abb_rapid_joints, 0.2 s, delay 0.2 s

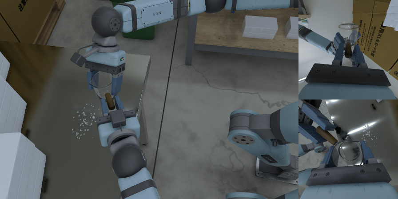R joints 66 17 -55 78 -98 79 -27, 698 -10 922, 4 61 -79, 98 -18 -9, 61. L joints 64 39 -73 102 80 -12 -19, 661 52 938, 48 -87 -15, 87 46 16, 25. Torso joints 173. Camera 475 363 1550, 13 -48 -87, -98 -17 -5
T_ROB_R: MoveAbsJ [65.8,16.6,-54.7,77.7,-97.6,79.1,-27.4], vmax, fine, tool0;
T_ROB_R: g_MoveTo 60.7;
T_ROB_L: MoveAbsJ [64.0,39.1,-73.4,101.7,79.7,-12.1,-18.6], vmax, fine, tool0;
T_ROB_L: g_MoveTo 25.3;
Set_torso [173.0];

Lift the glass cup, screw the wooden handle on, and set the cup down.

T_ROB_R: g_MoveTo 54.7;
T_ROB_L: MoveAbsJ [56.4,36.7,-63.2,101.7,78.9,-18.7,25.1], vmax, fine, tool0;
